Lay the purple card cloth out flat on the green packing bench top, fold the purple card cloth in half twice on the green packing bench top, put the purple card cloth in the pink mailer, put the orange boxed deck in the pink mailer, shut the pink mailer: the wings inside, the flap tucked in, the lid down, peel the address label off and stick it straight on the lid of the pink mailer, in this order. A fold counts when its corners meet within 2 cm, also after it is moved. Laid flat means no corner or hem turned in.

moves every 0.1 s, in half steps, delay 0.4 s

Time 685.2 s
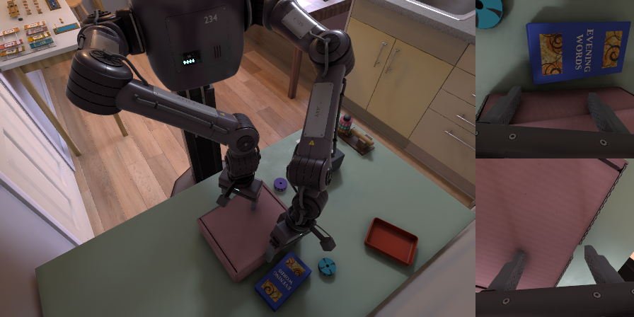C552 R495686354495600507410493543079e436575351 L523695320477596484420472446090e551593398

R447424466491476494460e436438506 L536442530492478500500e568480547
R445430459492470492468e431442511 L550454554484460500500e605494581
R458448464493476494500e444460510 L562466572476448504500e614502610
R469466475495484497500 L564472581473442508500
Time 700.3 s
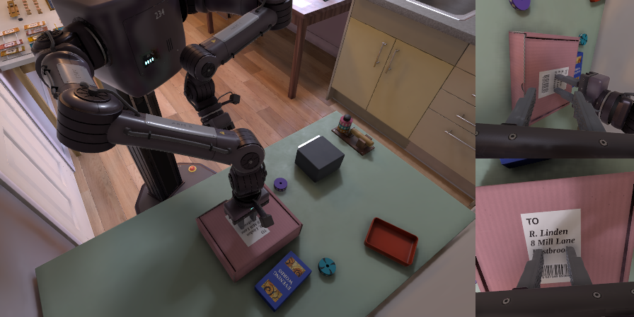C552 R500684337500600500418500443030e433582335 L492656370540570442540429442050e522588453

R496532509
R499524504
hold
R499494502
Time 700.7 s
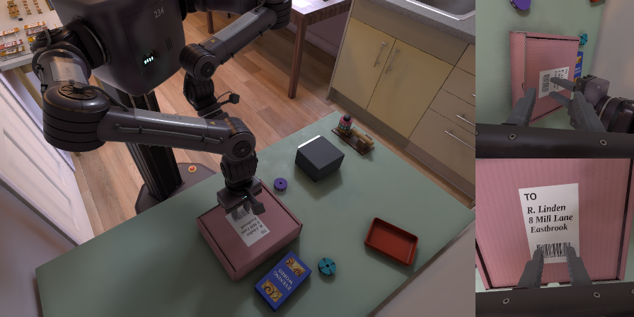C552 R495683343500600500418500443030e430579333 L492657370540571442540429442050e522588453

R500484500
R503466495
R504448491
R500434484500500500520
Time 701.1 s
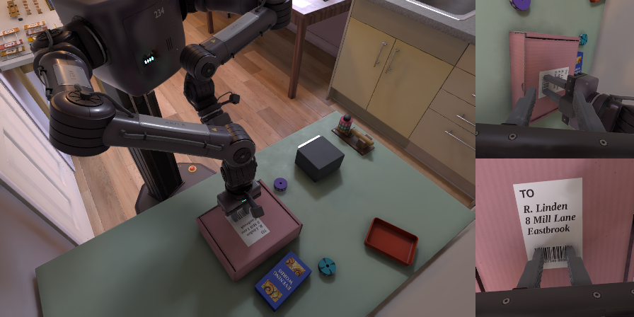C552 R495687344500600500418500443030e430582333 L492657370540571442540429442050e522588453

R493428471
R486428465e476464496
R481430462e476462498
R482442466
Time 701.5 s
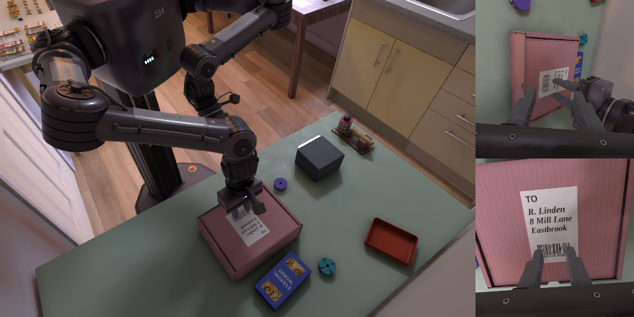C552 R496679342500600500418500443030e429579333 L492657370540571442540429442050e522588453

R489458479
R495476488
R499490498
R498498501
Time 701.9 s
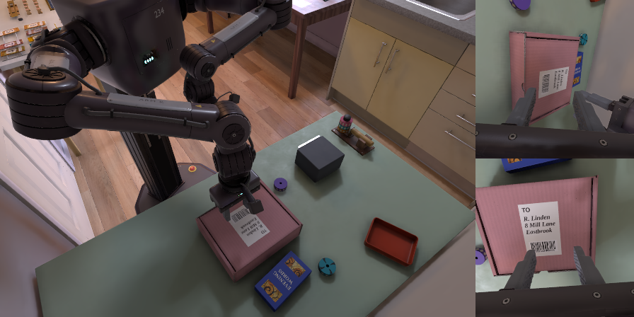C552 R493665334500600500418500443050e423571332 L492657370540571442540429442050e522588453

hold
hold
hold
hold
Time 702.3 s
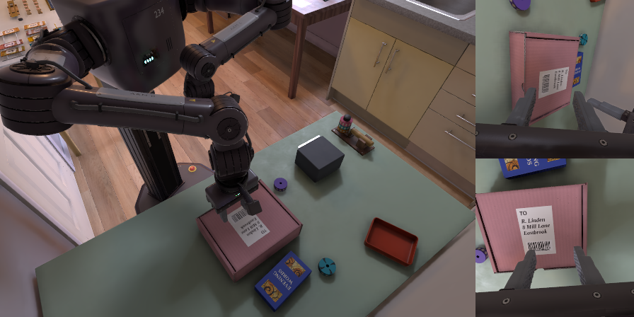C552 R492659331500600500418500443050e421568331 L492657370540571442540429442050e522588453

R500500506 L501498504
hold
R501498504
hold
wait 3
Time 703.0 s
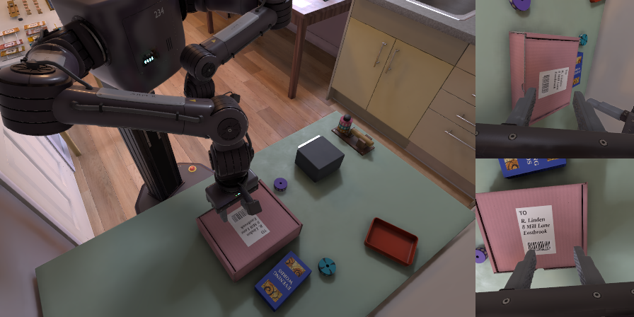C552 R492659331500600500418500443050e421568331 L492657370540571442540429442050e522588453

hold
hold
hold
hold
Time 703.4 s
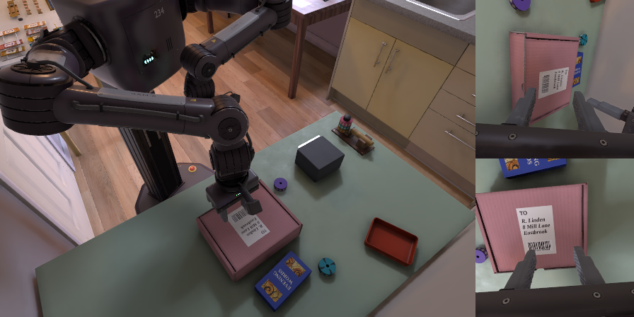C552 R492659331500600500418500443050e421568331 L492657370540571442540429442050e522588453

hold
hold
hold
hold
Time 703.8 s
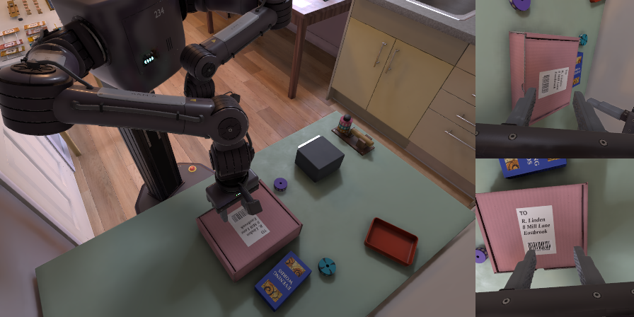C552 R492659331500600500418500443050e421568331 L492657370540571442540429442050e522588453

done
